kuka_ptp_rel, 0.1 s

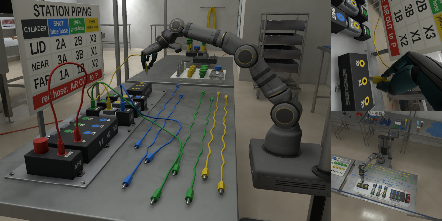R joints 18 32 4 46 21 59 -60, 642 -103 139, 29 -24 -93, 82 56 12, 2, tips 12 28 105, 13 48 106, 6 38 53. Torso joints 350. Base. Camera 296 1127 357, 20 -93 -31, -98 -21 0

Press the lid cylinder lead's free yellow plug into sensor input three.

PTP_REL {A1 0.48, A2 1.31, A3 0.28, A4 -1.43, A5 -0.45, A6 -0.79, A7 -3.57}
GRIP(0.0)
